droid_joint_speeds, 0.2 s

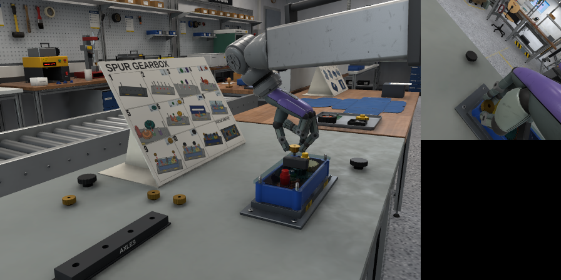R joints 2 85 234 -24 -113 138, 682 -100 925, 0 -1 -100, -80 -59 0, 18, tips 14 29 122, 24 61 123, 6 63 122, -8 28 65, -17 31 57. Torso joints 692. Base. Camera 207 507 1137, 77 -59 -25, -62 -79 -2

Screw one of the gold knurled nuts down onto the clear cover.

[-0.14, -0.02, -0.138, -0.55, 0.66, -1.27, 0.80, 0.003, -0.006, 0.000, 0.000, 0.000, 0.000, 0.000, 0.000, 0.000, 0.000, 0.000, -0.009, 0.000, 0.000, 0.000, 0.000, 0.000, 0.000, 0.00]
